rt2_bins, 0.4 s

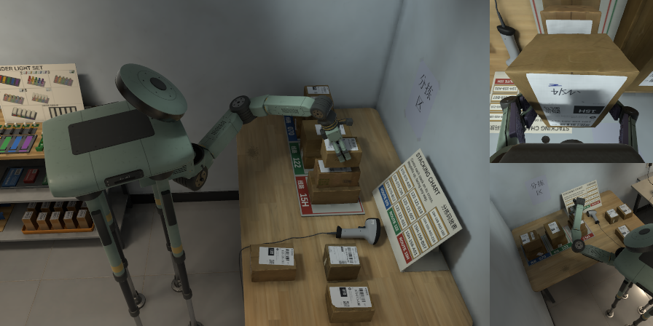R 842 -131 276, 43 -15 -89, 33 94 0, 99. Base. Camera -15 -1185 1438, 27 67 -69, 93 -38 -1

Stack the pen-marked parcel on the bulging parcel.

0 127 127 110 126 128 128 55 128 128 128
